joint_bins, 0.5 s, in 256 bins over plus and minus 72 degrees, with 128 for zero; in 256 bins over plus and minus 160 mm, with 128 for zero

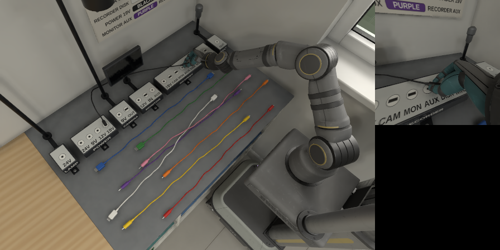R joints 27 49 30 90 43 -12 -8, 680 -3 851, 45 50 -74, 75 -67 0, 2, tips 15 29 104, 13 49 105, 5 38 53. Torso joints 493. Base. Camera 205 499 1655, 29 -34 -90, -70 -72 5

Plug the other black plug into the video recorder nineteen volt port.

128 128 128 128 128 128 128 0 128 123 130 127 131 130 128 127 131 128 128 128 128
